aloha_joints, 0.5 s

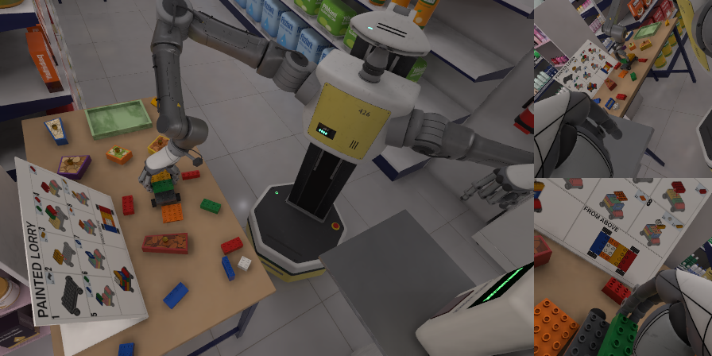R joints 92 87 -110 118 -127 63 -78, 534 -420 63, 0 0 -100, 79 -61 0, 57, tips 13 14 134, 26 88 135, 7 88 135, -11 47 60. L joints -35 86 89 131 145 -94 -16, 271 397 378, 0 1 -100, -42 91 1, 55, tips 11 -2 134, 16 -100 136, 7 -47 80, -11 -44 71. Torso joints 615. Base. Camera 923 55 867, -60 -20 -77, -49 86 16
[-0.609, 1.506, 1.545, 2.282, 2.534, -1.636, -0.277, 0.53, 0.011, -0.002, 0.134, 0.016, -0.100, 0.136, 0.007, -0.047, 0.080, -0.011, -0.044, 0.071, 1.610, 1.513, -1.921, 2.052, -2.222, 1.092, -1.354, 0.55, 0.013, 0.014, 0.134, 0.026, 0.088, 0.135, 0.007, 0.088, 0.135, -0.011, 0.047, 0.060, 0.615, 0.000, 0.000, 0.000]

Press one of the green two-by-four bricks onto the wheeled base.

[-0.609, 1.506, 1.545, 2.282, 2.534, -1.636, -0.277, 0.53, 0.010, -0.003, 0.134, 0.016, -0.100, 0.136, 0.007, -0.047, 0.080, -0.011, -0.044, 0.070, 1.589, 1.505, -1.923, 2.050, -2.245, 1.083, -1.335, 0.41, 0.016, 0.051, 0.125, 0.024, 0.069, 0.133, 0.007, 0.069, 0.131, -0.011, 0.046, 0.060, 0.615, 0.000, 0.000, 0.000]
